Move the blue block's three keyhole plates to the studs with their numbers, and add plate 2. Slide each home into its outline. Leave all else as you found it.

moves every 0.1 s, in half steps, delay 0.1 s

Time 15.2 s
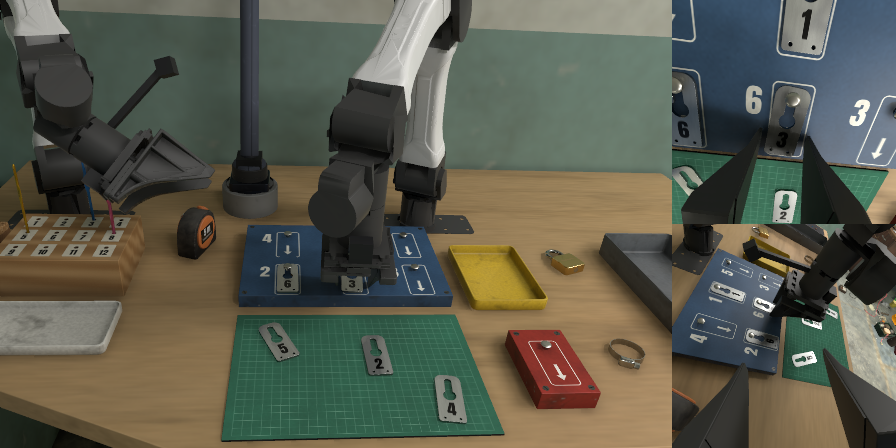C529 R462579413583554486516453413075 L513616413503600509600497500043

L498516506502504501478
hold
L498516506
hold
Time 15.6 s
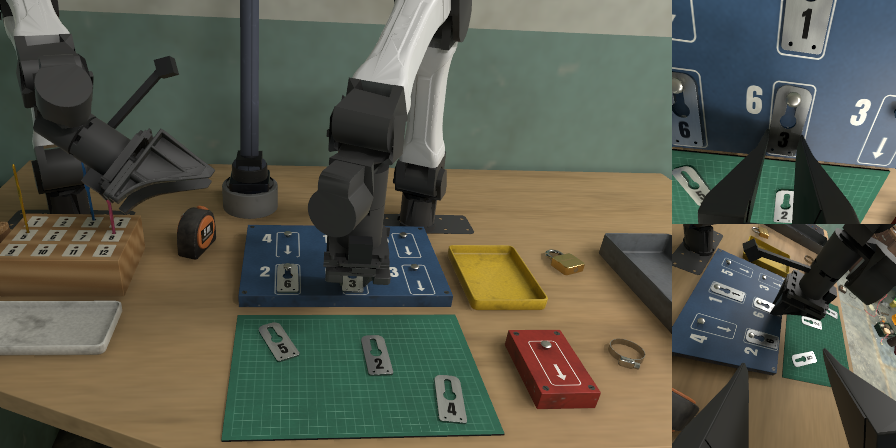C529 R462579413583554486516453413075 L513616413503600509600497500029

L498514506
L497508510500500500500
L495502515497498501500
L493500521
L495500523
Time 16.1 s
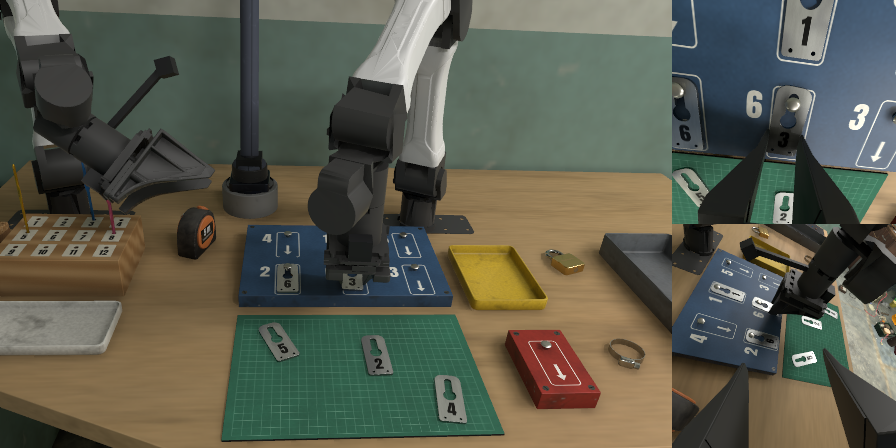C529 R462579413583554486516453413075 L513616415503600509600497501029

L494500519
L493500515
L493500508
hold
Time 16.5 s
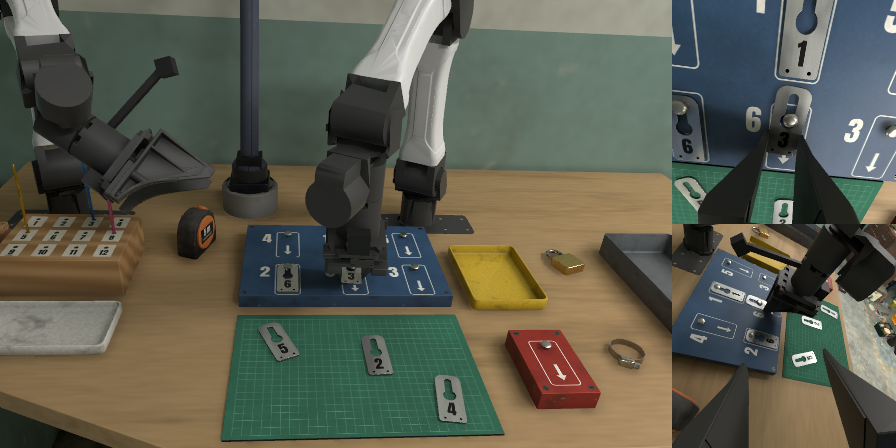C529 R462579413583554486516453413075 L513616418503600509600497500029

hold
L503496503499500497500
L507494504499500496500
L507492504499500496500
hold
L503494503
hold
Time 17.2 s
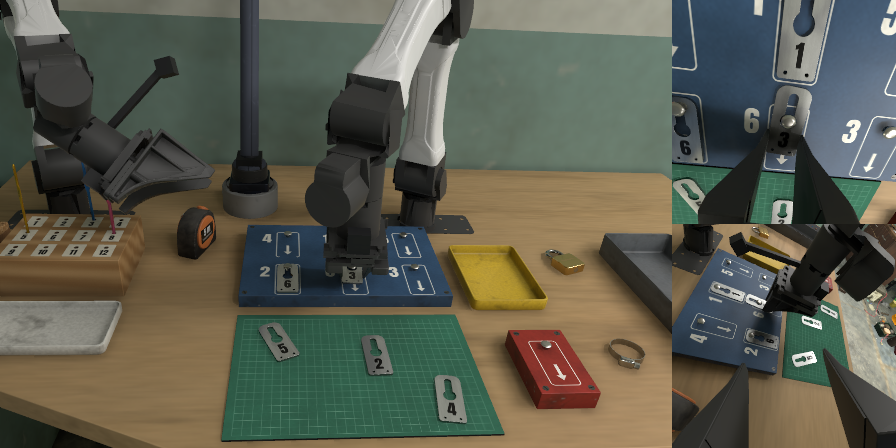C529 R462580413583554486516453413075 L513616418505599509600495500029

hold
L502490501496500499500
L501486496494500500500
hold
L503490499496500501500
hold
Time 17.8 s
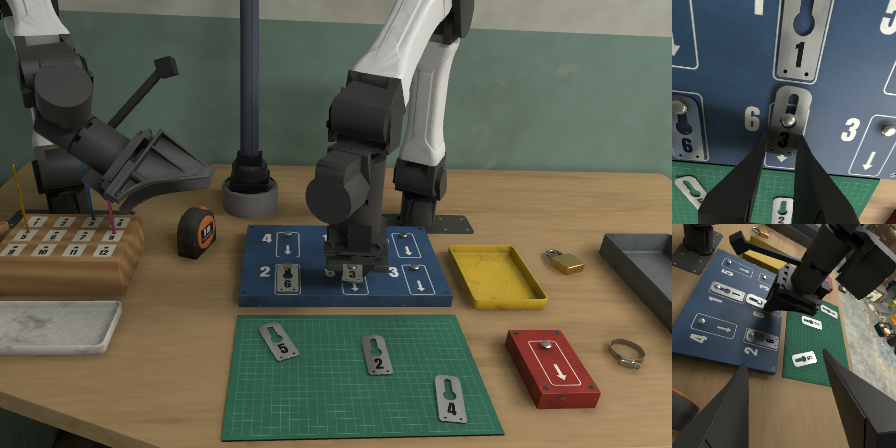C529 R462580413583554486516453413075 L513615418504600508600496500029

hold
L500480500
L504468499498500499500
L526462504499498502500
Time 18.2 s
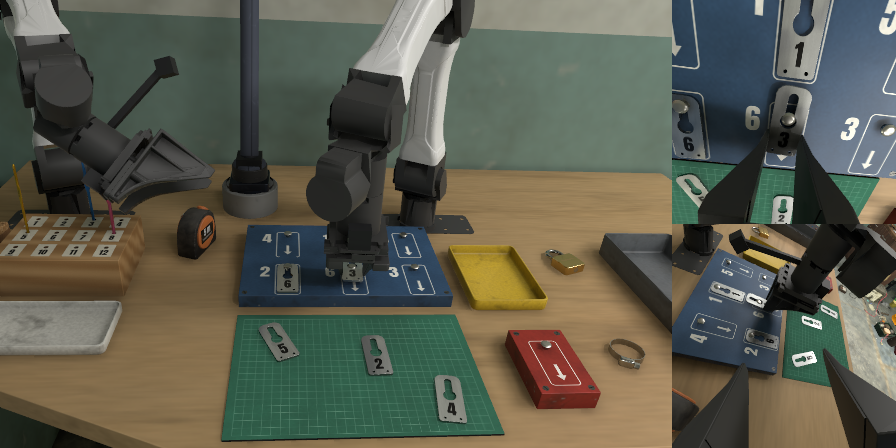C529 R462580413583554486516453413075 L513615418504600508600496500029

L552464508501496503500
L579470510503492505500
L588486515505490504500
L583500516503492503500
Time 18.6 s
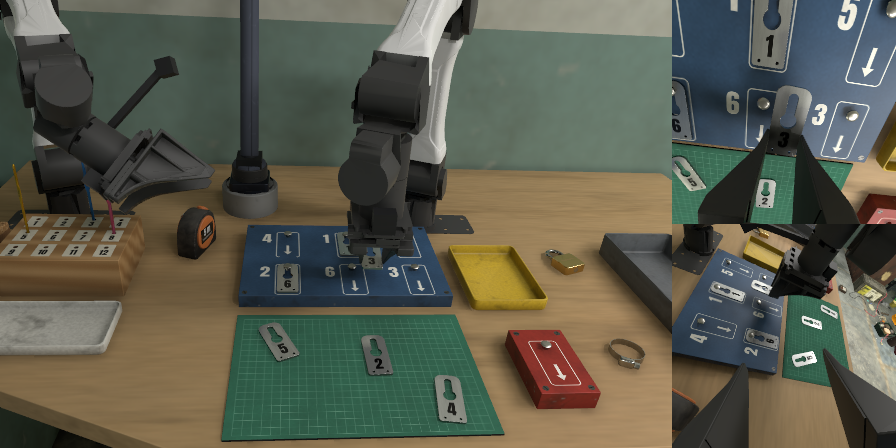C529 R462580413583554486516453413075 L522609418502600508600498503029

L566510510501494504500
L542518507501498503500
L522526505503500503500
L510522503
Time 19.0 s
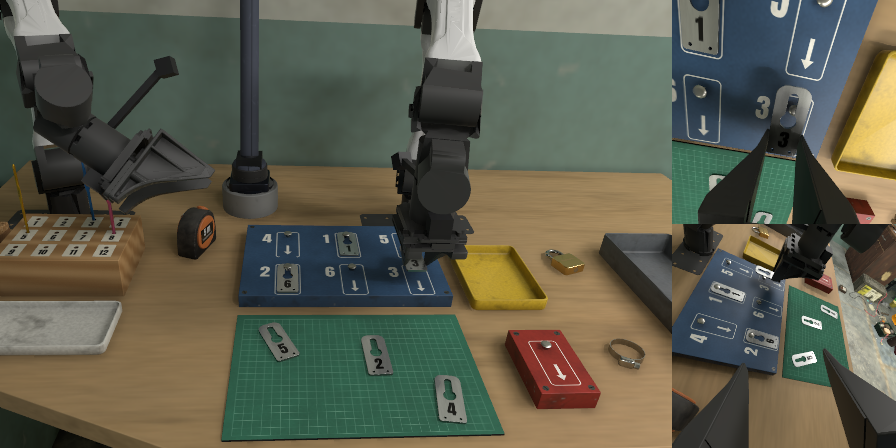C529 R462580413583554486516453413075 L535611420500600509600499508029

hold
hold
hold
L501508504504500501500
L499512508506500500500
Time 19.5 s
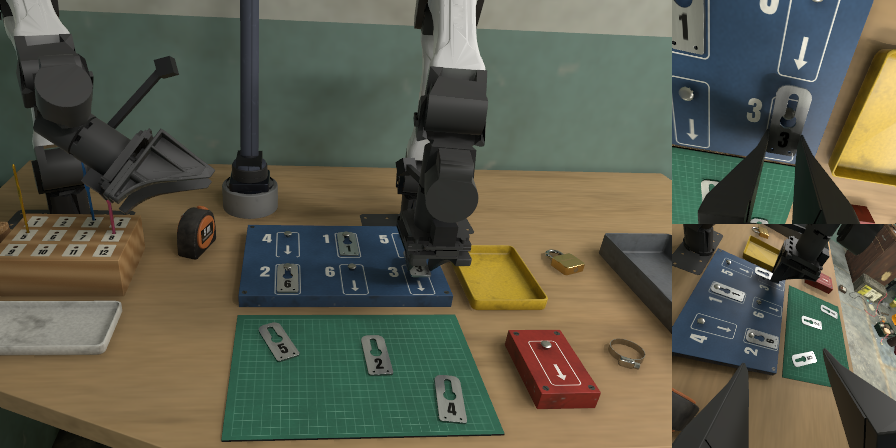C529 R462580413583554486516453413075 L536613420500600510600499508029

L500514506
L499514502
L497518501
L499522504
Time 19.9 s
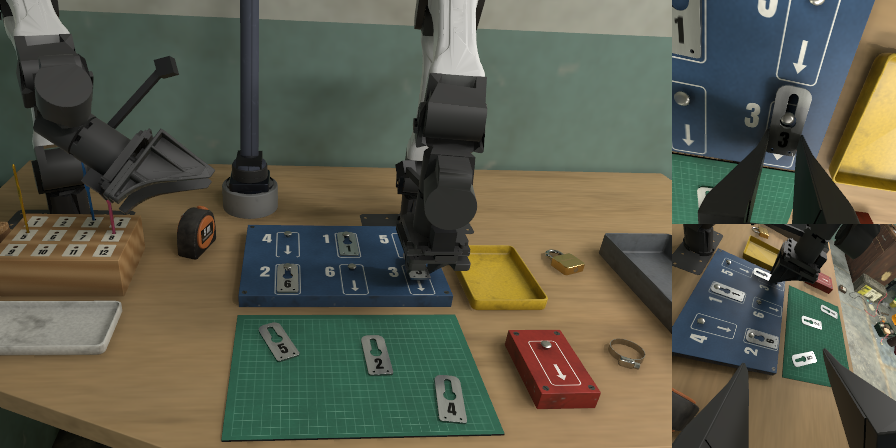C529 R462580413583554486516453413075 L536614421500599512600499508029

hold
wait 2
L499502497496500499500
L500498494495500496500
L503498490497500497500
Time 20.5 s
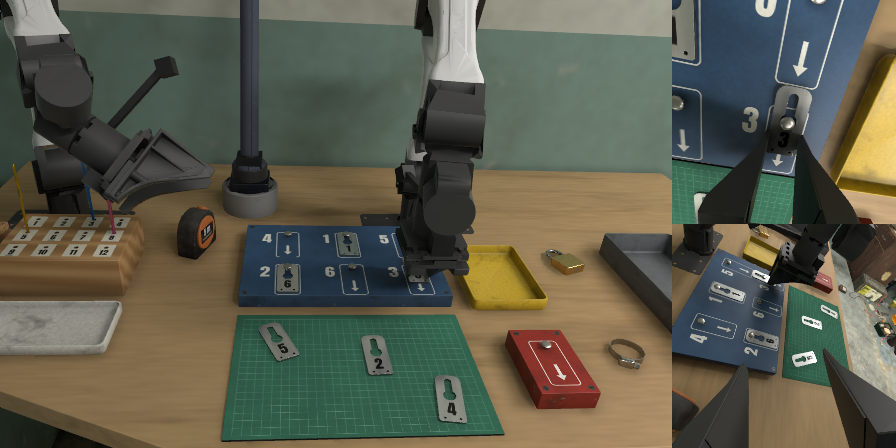C529 R462580413583554486516453413075 L536616421500599512600499508029

L506498487499500497500
L507498479
L506500468498502499500
L506502454492500499500
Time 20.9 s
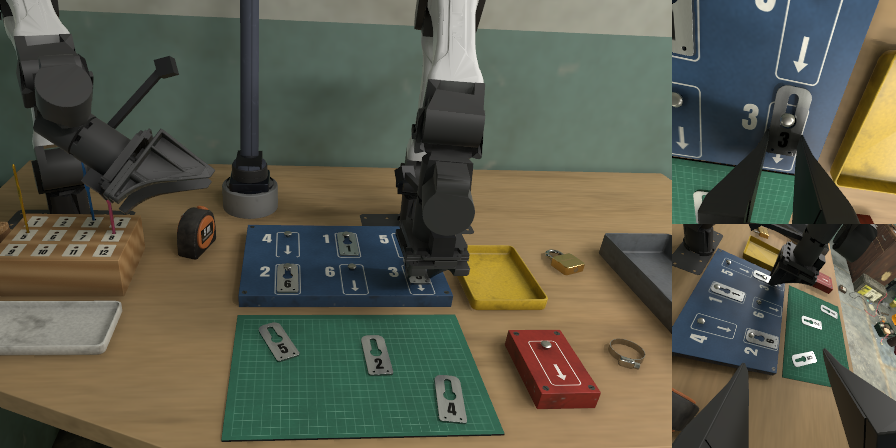C529 R462580413583554486516453413075 L536616420502599512600497508029

L509504440484500499500
L509504438
hold
L509506438
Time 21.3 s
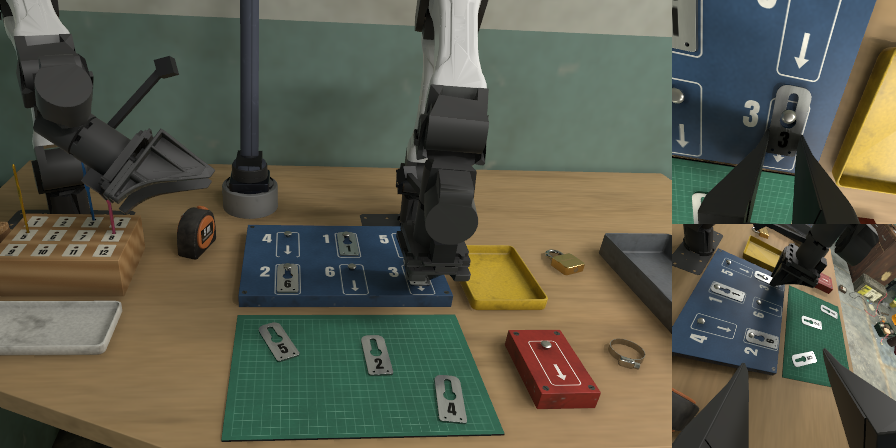C529 R462580413583554486516453413075 L536616419500599515600498508029

hold
L507506444
L506506475479500500500
L503506503482500503500
L501508511489500503500
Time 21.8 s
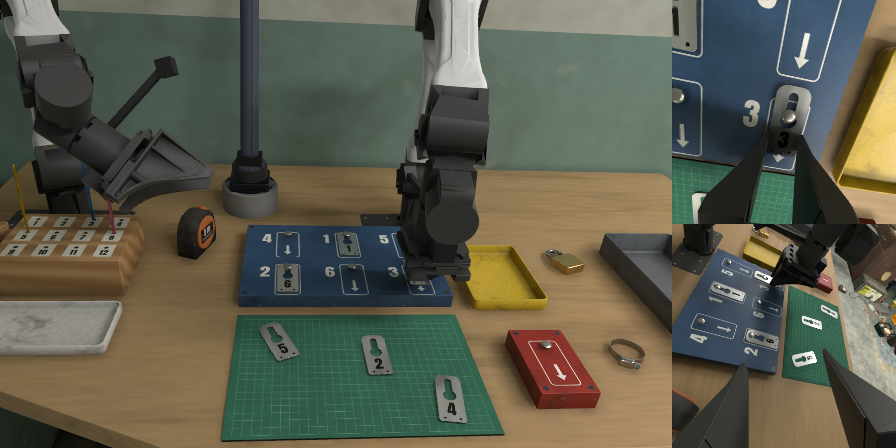C529 R462580413583554486516453413075 L536616420500599514600499508029

L499512504
hold
L501512496497500501500
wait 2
L499512497498500499514
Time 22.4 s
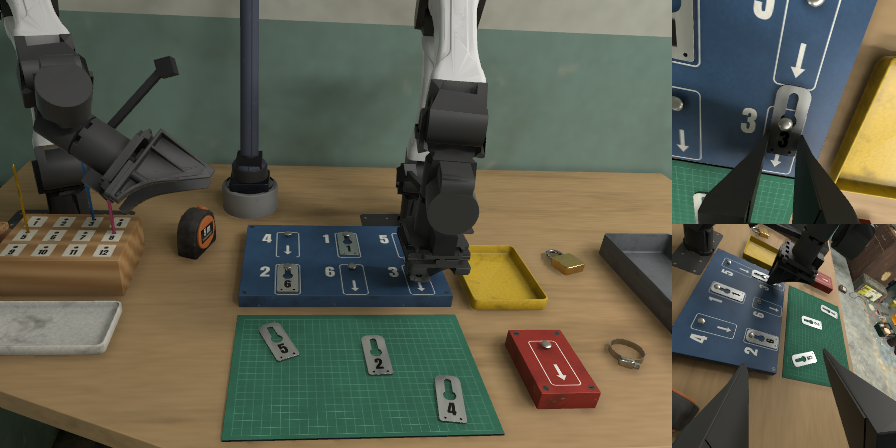C529 R462580413583554486516453413075 L536616421499599512600500508029

hold
L501512496497500501500
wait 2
L503504499495500496500
L504500501494500494500
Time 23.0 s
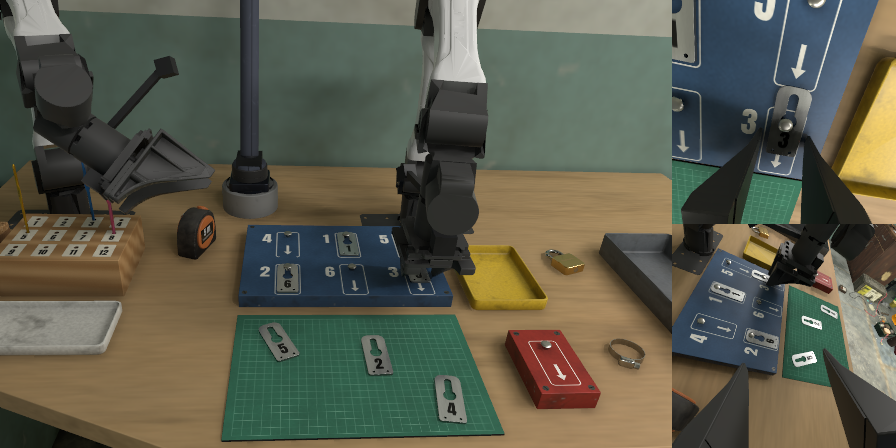C529 R462580413583554486516453413075 L536616422499599512600500509043

L504504501495500494500
L501508496499500497500
L499508496499500497500
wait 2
L499510496499500497478
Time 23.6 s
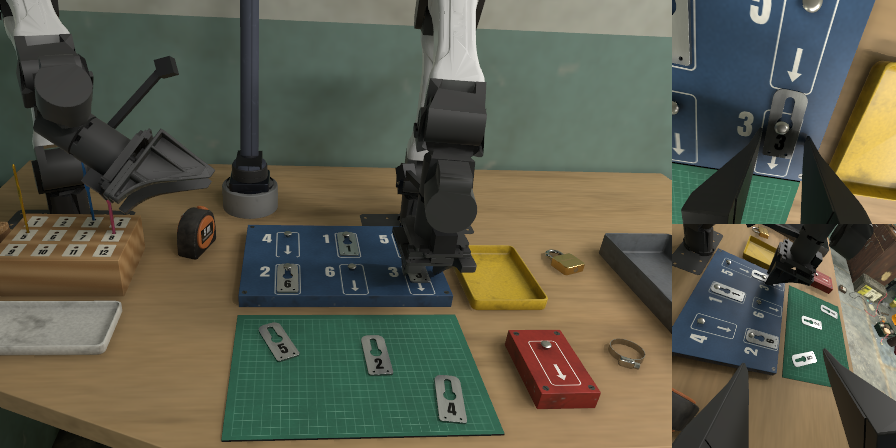C529 R462580413583554486516453413075 L537616423501599512600498509043

hold
hold
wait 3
L501506490
L501502484499500497500
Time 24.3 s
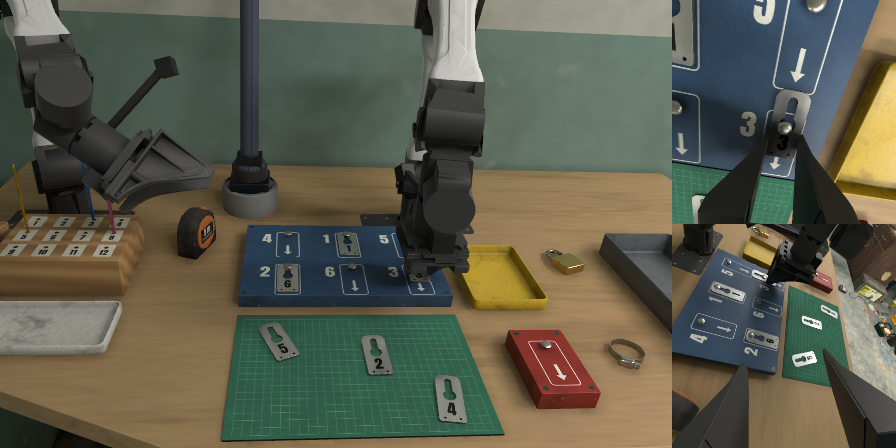C529 R462580413583554486516453413075 L536616422501599512600498509029

L505500485
L509498486501502496500
L507498479
L504498468499502497500
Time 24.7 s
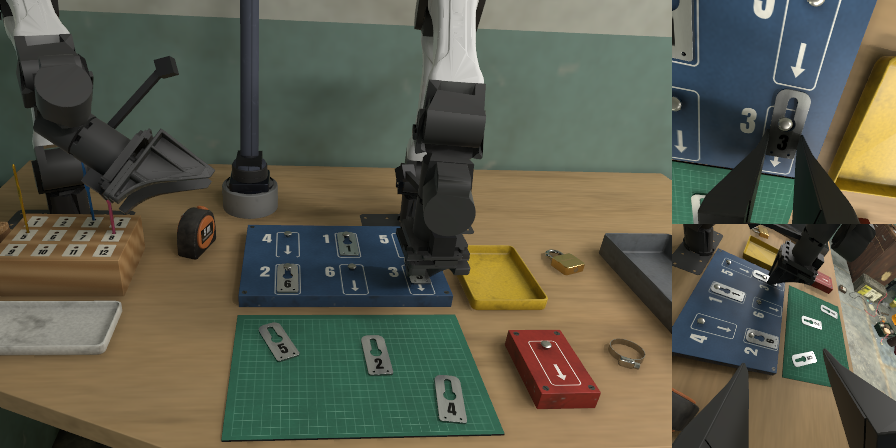C529 R462580413583554486516453413075 L536616421502599514600497508029

L505502443488500498500
L507506418475500498500
L506508414469500499500
hold
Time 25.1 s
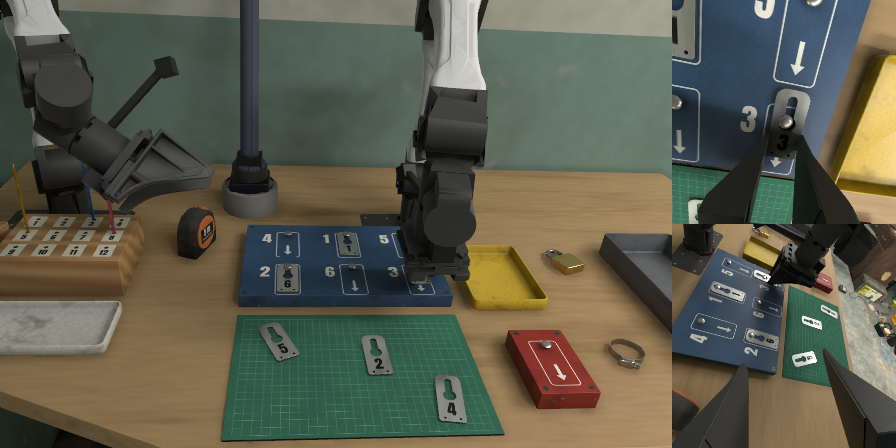C529 R462580413583554486516453413075 L536615421502598518600497508029

hold
L502504453483500501500
L500502485497500503500
L499506497501500503500
L496510501501500503500
L496512501
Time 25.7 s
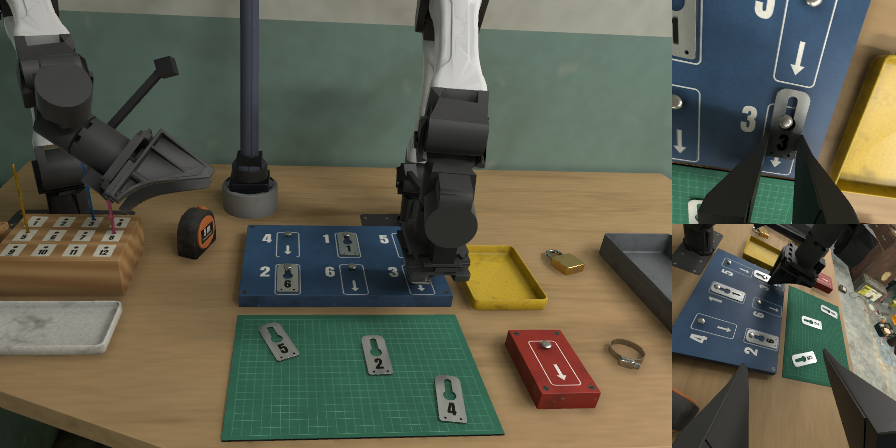C529 R462580413583554486516453413075 L536615421501598519600498508029

hold
hold
L497510503501498503514
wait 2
L489512503503500505500
L491508501500500506500
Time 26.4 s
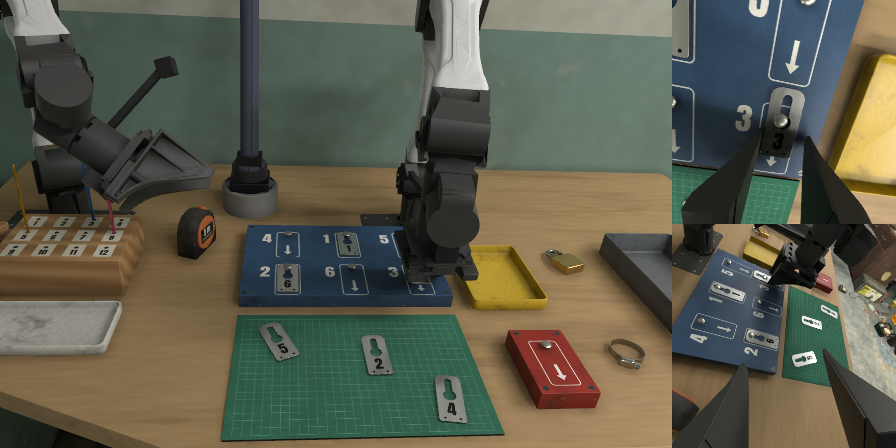C529 R462580413583554486516453413075 L537615421502598519600496508043

L492502499496500507500
L492502499
L491508501498500506500
L491510501
L493510502501500504500
hold
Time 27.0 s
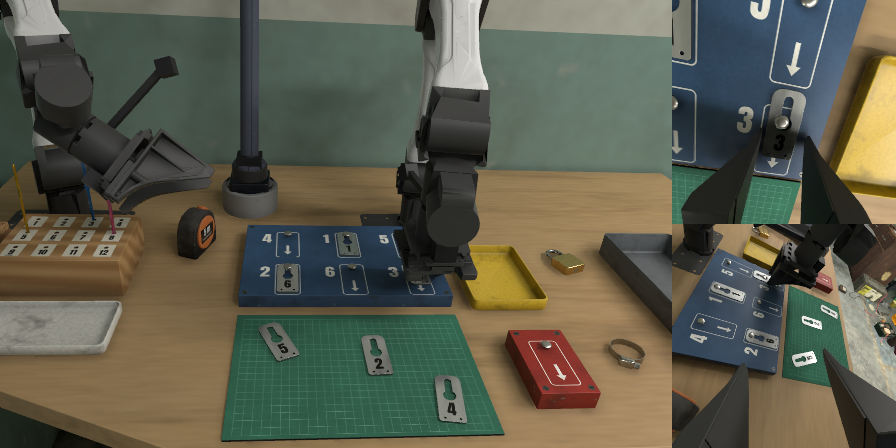C529 R462580413583554486516453413075 L537615422501598519600497508043

hold
L493512502501500504478
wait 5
L494510505
L490508505502498501500
L494504500
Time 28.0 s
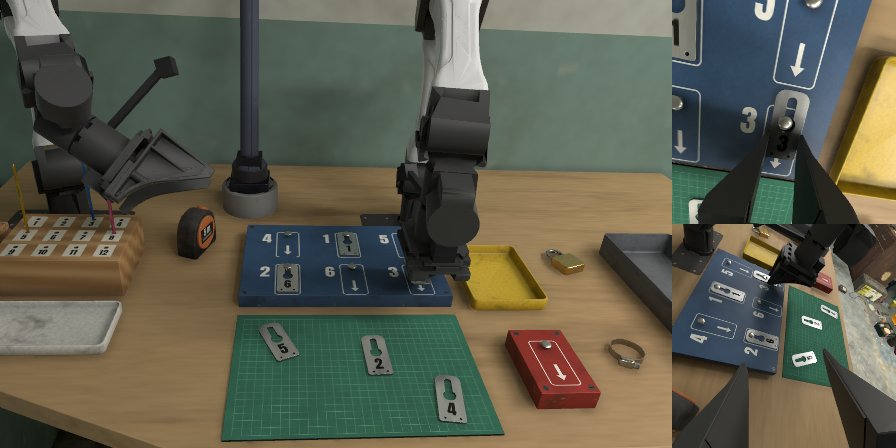C529 R462580413583554486516453413075 L536615422499598519600499508029

L497500495502500501500
L500500485
L498500472499502502500
L497504442487502502500
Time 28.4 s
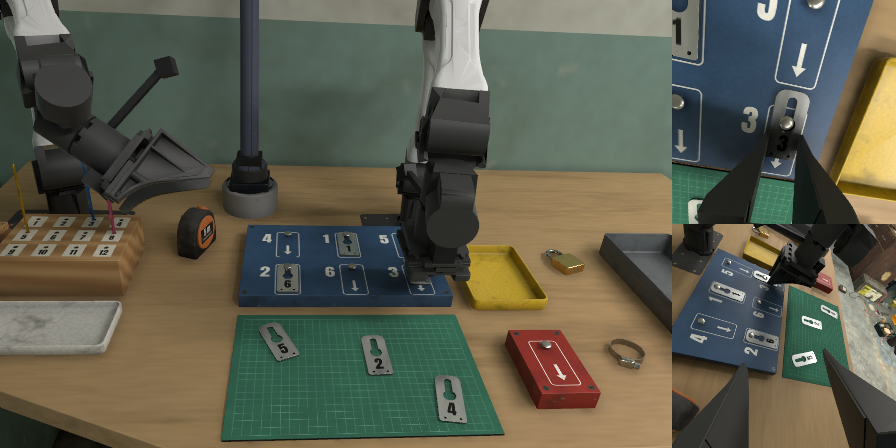C529 R462580413583554486516453413075 L536615421500598520600498509029

L498506420475502500500
L498506434477500501500
L499506445
hold
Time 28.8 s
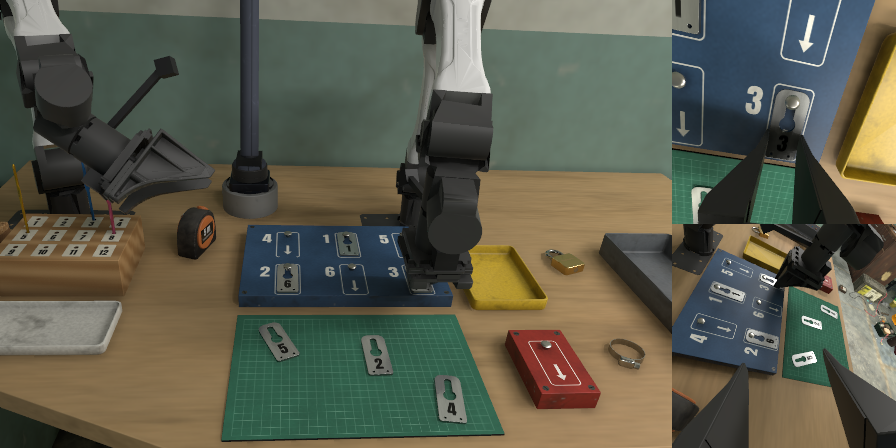C529 R462580413583554486516453413075 L536615416500598517600499508029

hold
L500500500500500500500
hold
hold
hold
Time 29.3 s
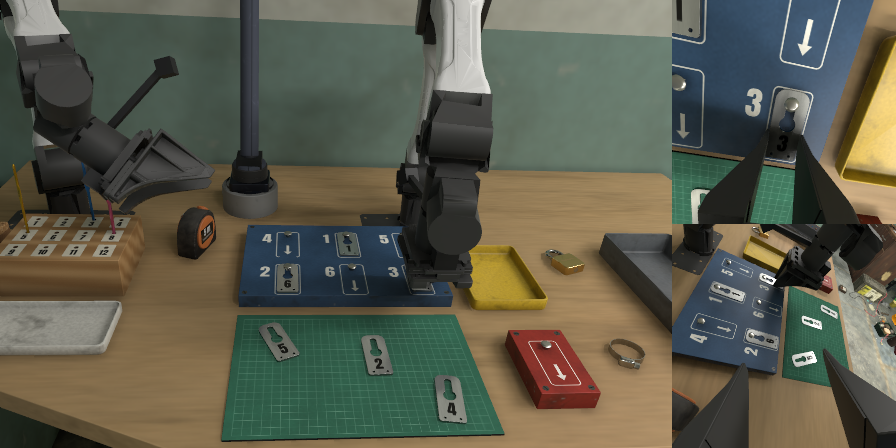C529 R462580413583554486516453413075 L536615417500598519600498508029

L501502492496500501514
hold
L500502494
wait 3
L494476494496500501500
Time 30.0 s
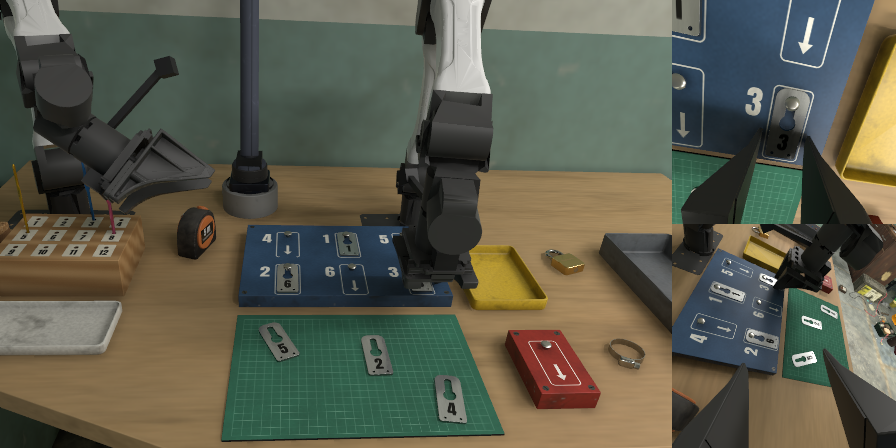C529 R462580413583554486516453413075 L536615417500598518600499508043

L483454495494500500500
L453450489
L422466488494500498500
L402482484492500498500
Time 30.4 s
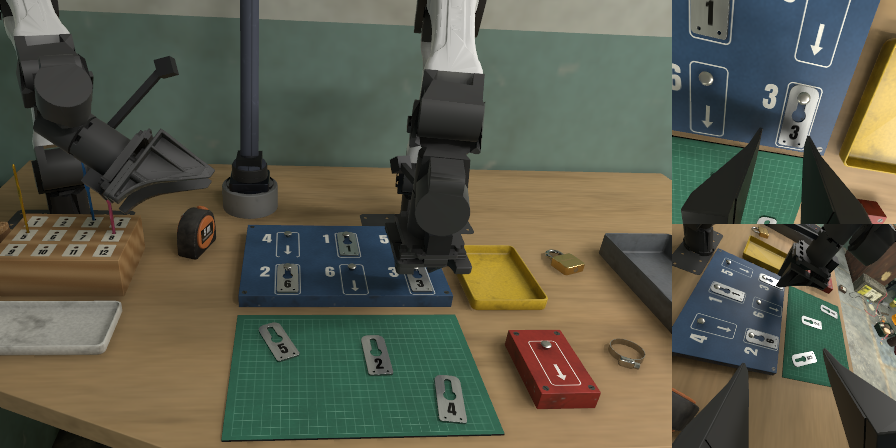C529 R462580413583554486516453413075 L531609416500599516600498508043

L400496483492498498500
L399506483492498498500
L400510485493498496500
L404508486494498494500
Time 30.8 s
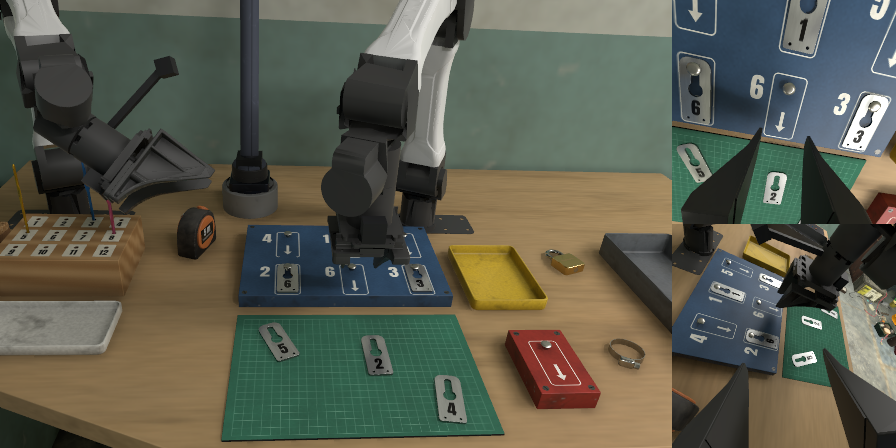C529 R462580413583554486516453413075 L512608413503599511600497508043

L411506491495500494500
L420508487495500496500
L433512487494500498500
L456520494
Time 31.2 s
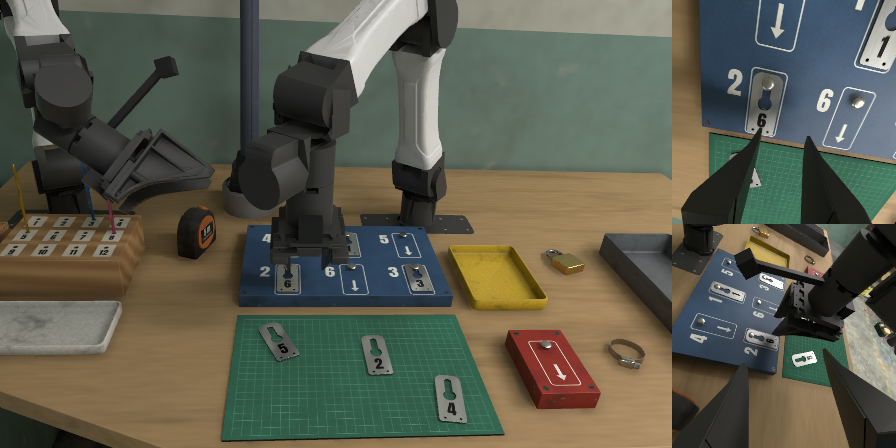C529 R462580413583554486516453413075 L496609411505600508600495508043

L478526504499498497500
L491522501
L497516501501500496500
hold
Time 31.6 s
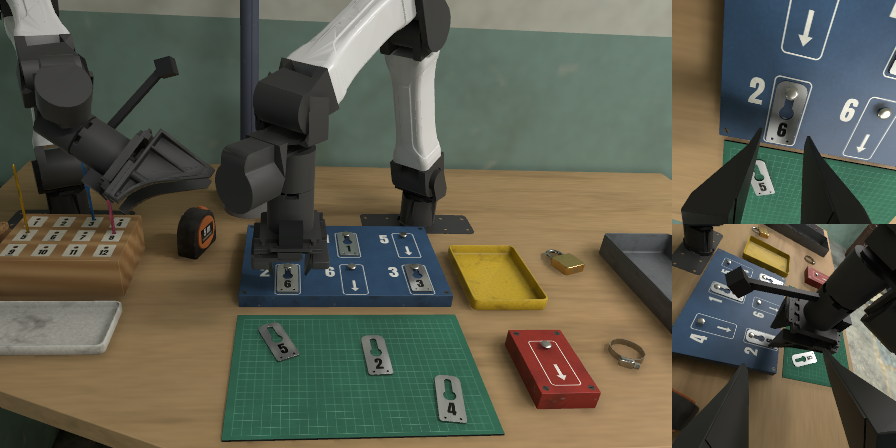C529 R462580413583554486516453413075 L492612411505600507599495509043

hold
L496520505502502501500
L496530507504504501500
L498534508
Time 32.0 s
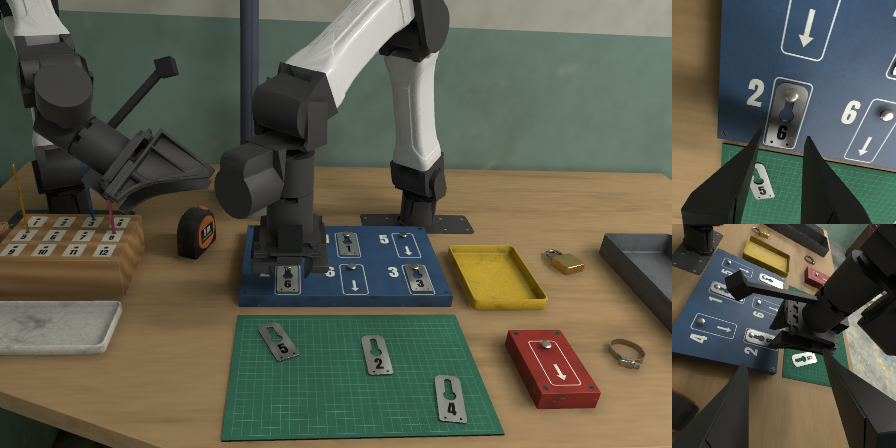C529 R462580413583554486516453413075 L491614411505600507599495509043

L498528506504504501500
L498520506
hold
hold
L496514505503502499478
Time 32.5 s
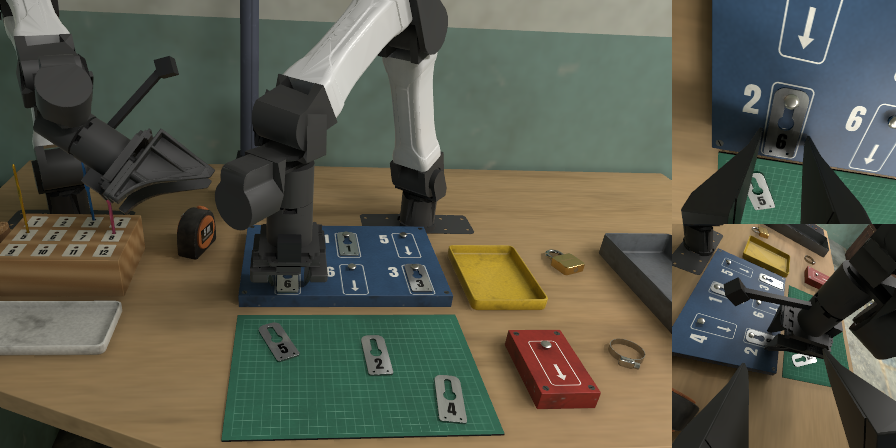C529 R462580413583554486516453413075 L491616411505600508600495507043

hold
L499514504
hold
L498508508502500501500
L497498516499500502500
L495494523497498503500
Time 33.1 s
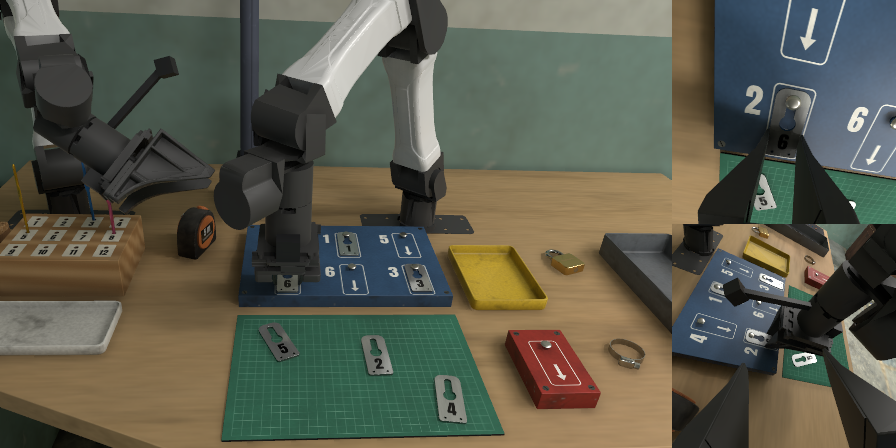C529 R462580413583554486516453413075 L491616411504600508600495507029

L492494531
L493494527
L492492518
hold
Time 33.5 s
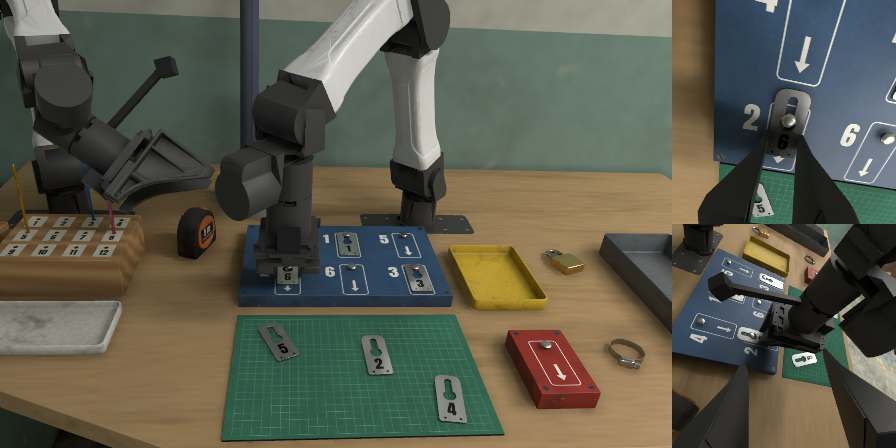C529 R462580413583554486516453413075 L491616416504600508600495508029

hold
L495494503
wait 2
L498500499496500499500
L501506496497500497500
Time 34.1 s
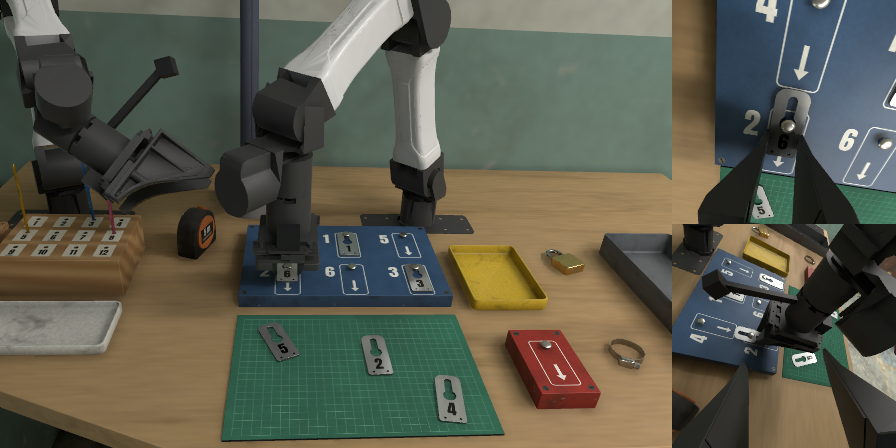C529 R462580413583554486516453413075 L491616417504600507600495508029

L501506496497500497500
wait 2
L496492499495500503500
L494480498492500506500
L495478496
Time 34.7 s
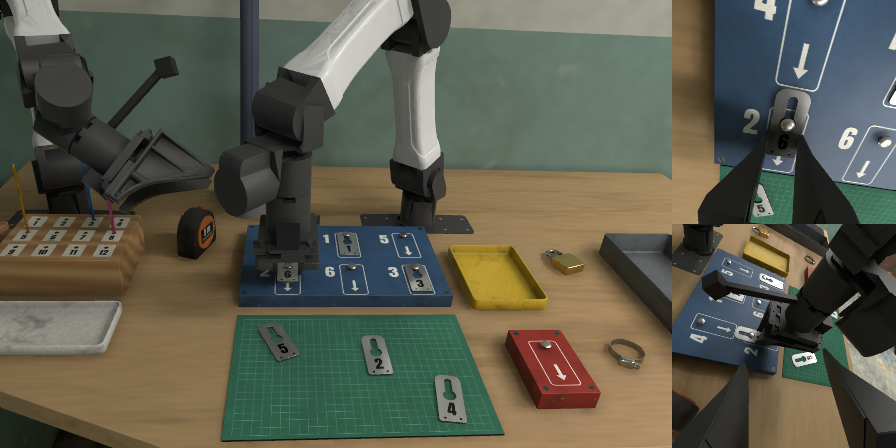C529 R462580413583554486516453413075 L491616417505600506600495507029

hold
hold
L498476499
L504464501497500501500
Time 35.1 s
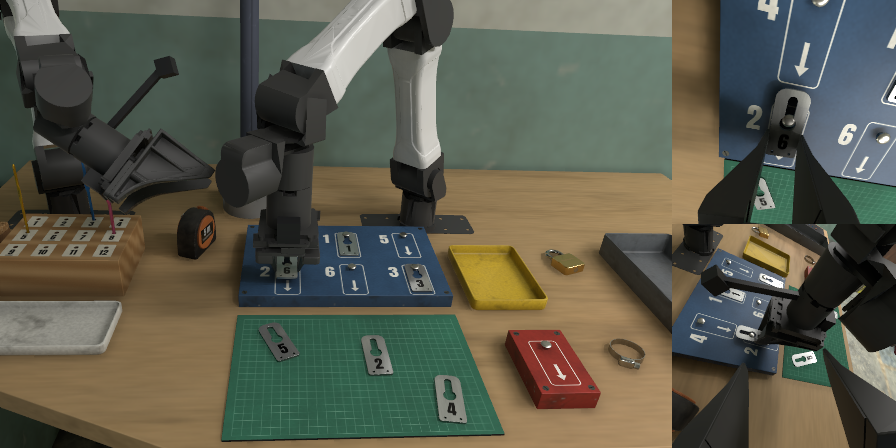C529 R462580413583554486516453413075 L491614417504600505600496507029

L527460507500500500500
L555466511504500501500
L582476511
L596490516506500502500
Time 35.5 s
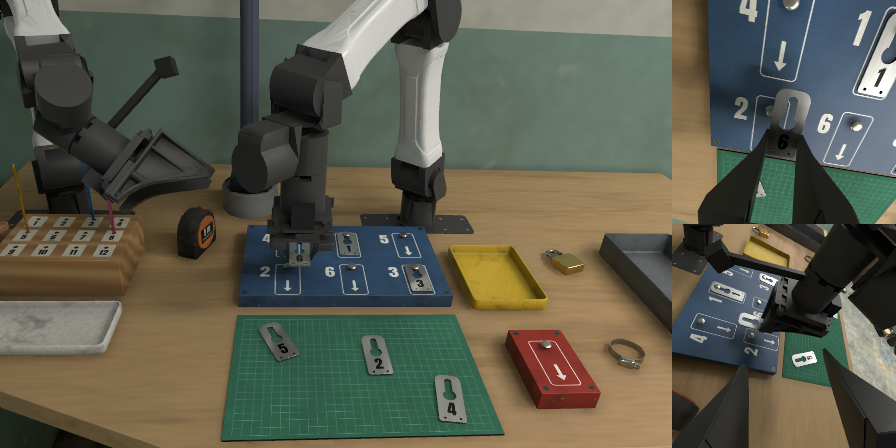C529 R462580413583554486516453413075 L497609417503600506600496508029

L584502514
L565514508503502503500
L539522508503500503500
L518526508504500501500
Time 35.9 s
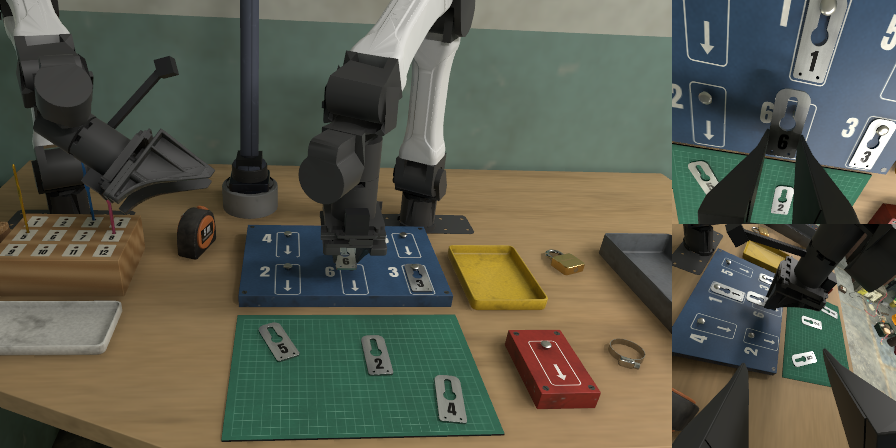C529 R462580413583554486517453413075 L512611419503600508600496508029

L505518504
hold
hold
L501506503
hold
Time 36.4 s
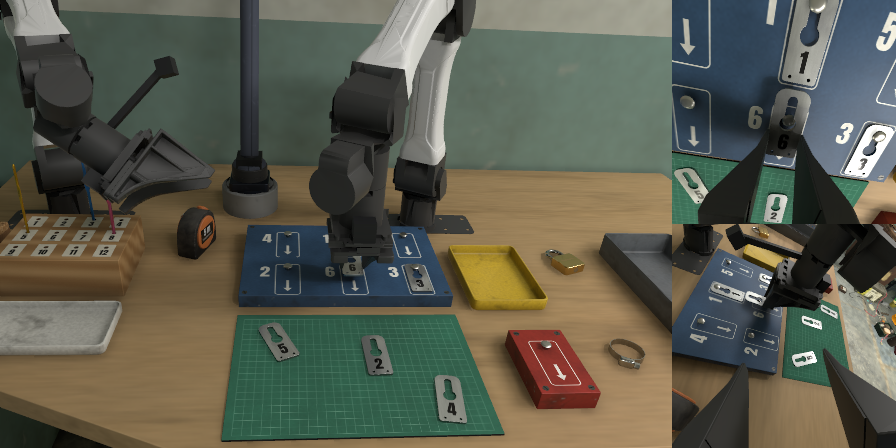C529 R462580413583554486516453413075 L513613419503600509600496508029

L501508496502498501500
L502510492
L501512496500498500500
L501514498500498500500
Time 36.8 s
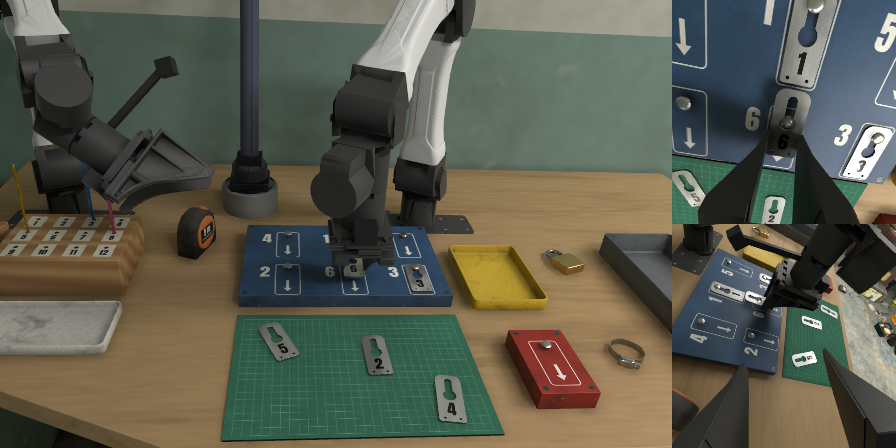C529 R462580413583554486516453413075 L514614419504599510600495508029

L502520501
L501522503
L501518503
L502512501
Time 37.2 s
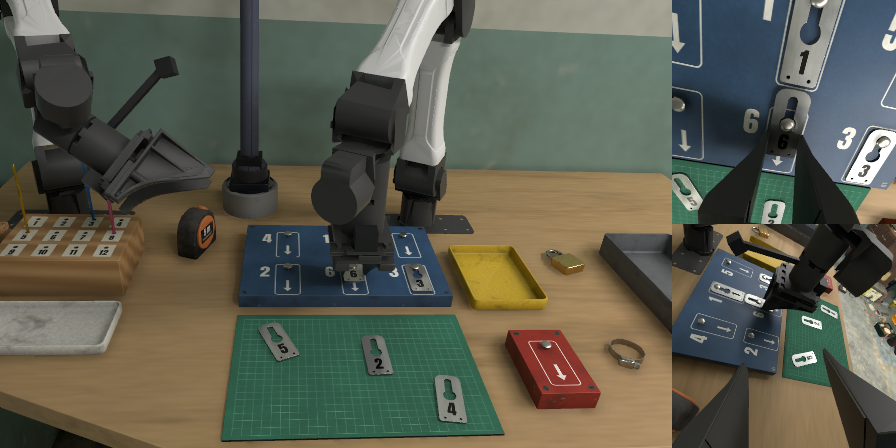C529 R462580413583554486516453413075 L514616419504599509600496509029

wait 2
L501508492499500502500
L499504485499502504500
L500502485499502502500
L502502486500502500500
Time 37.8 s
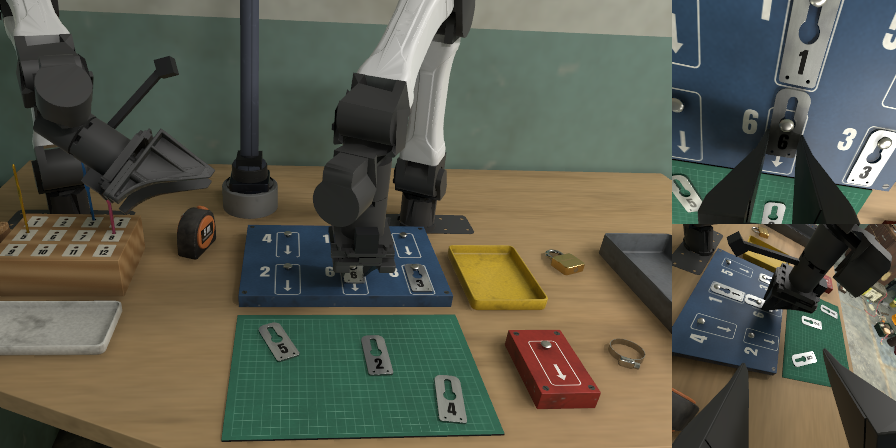C529 R462580413583554486516453413075 L514616419503599510600497508029

L502502482500500500500
L502502473
L501504458494500500500
L500506448489500503500
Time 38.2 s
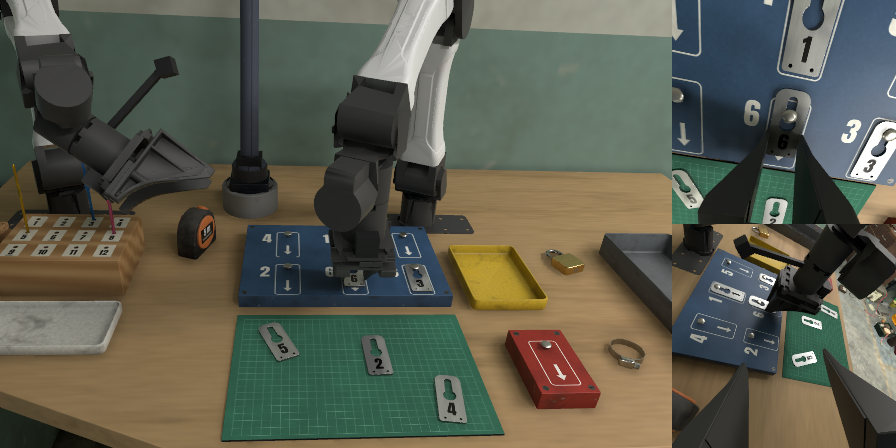C529 R462580413583554486516453413075 L514616416503599510600497508029

L499504458489500501500
hold
hold
L498504472491500501514
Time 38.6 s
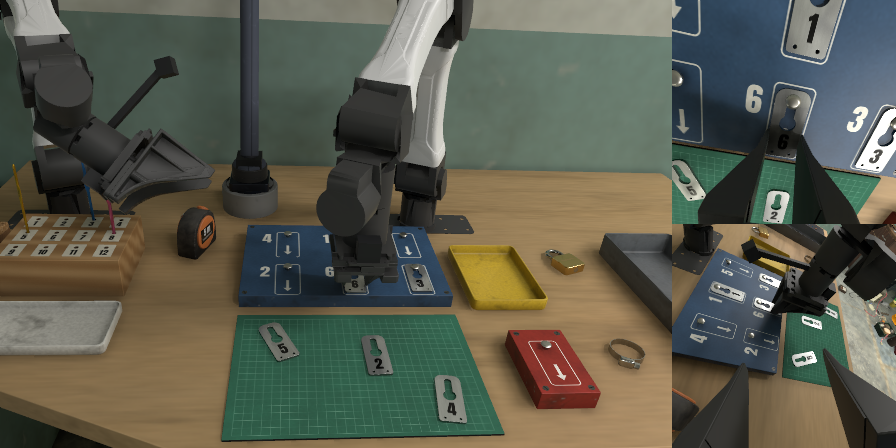C529 R462580413583554486516453413075 L514616413502600509600497508029

hold
hold
hold
L505500477
L509476484493502496500
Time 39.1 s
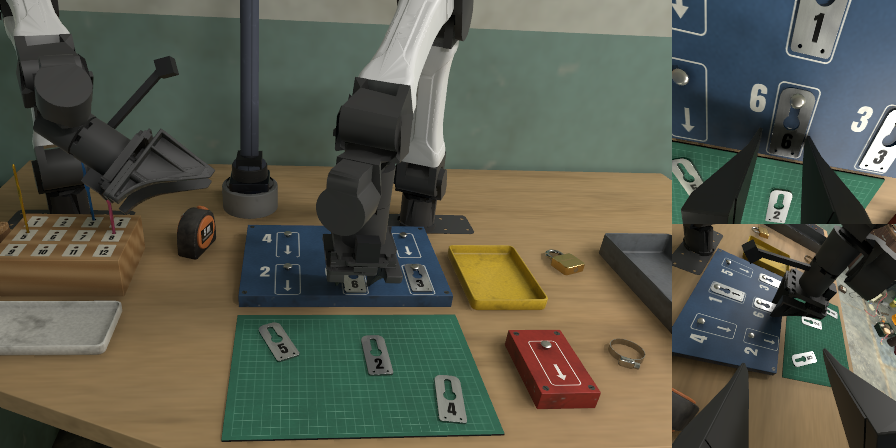C529 R462580413583554486516453413075 L513616413501600508600499509043

L512450489497500495500
L516450463501500496500
L519466426501498498500
L522492398503498499500
